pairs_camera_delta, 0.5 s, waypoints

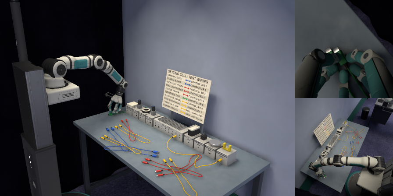R -293 116 2331, -34 93 11, 77 21 60, 24, tips 0 -20 147, 19 -6 146, 12 16 147, -12 16 147, -18 -7 146. Base. Camera 1748, 0 -94 -34

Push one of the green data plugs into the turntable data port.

position x=-2 y=+6 z=+2 rotation rx=-0.2 ry=+0.2 rz=-0.1 grip=-5 thumb thumb_x=+0 thumb_y=+4 thumb_z=+0 index index_x=-3 index_y=+1 index_z=+0 middle middle_x=-2 middle_y=-3 middle_z=+1 ring ring_x=+2 ring_y=-3 ring_z=+1 little little_x=+1 little_y=+1 little_z=+1 | base forward=+0 left=+0 turn_left=+0.0
